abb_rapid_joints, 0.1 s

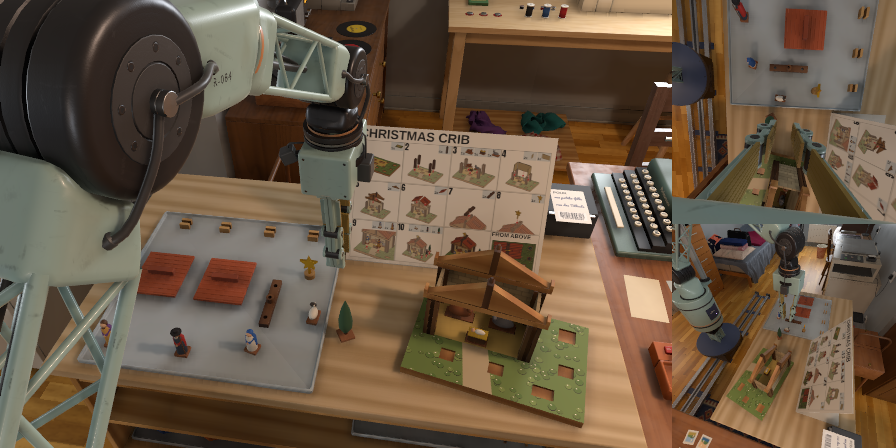R joints 11 37 83 -1 60 85, 874 -162 197, 0 -1 -100, 100 -8 0, 30. Torso joints 17. Base. Camera 185 -286 888, 73 13 -67, 16 -99 -2
MoveAbsJ [10.6,37.5,82.8,-0.9,59.7,84.7], vmax, fine, tool0;
g_MoveTo 30.1;
Set_torso [17.0];
Set_base [0.0,0.0,0.0];

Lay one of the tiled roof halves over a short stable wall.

MoveAbsJ [7.3,38.0,83.7,0.2,58.0,85.4], vmax, fine, tool0;
Set_base [0.0,-0.1,0.0];
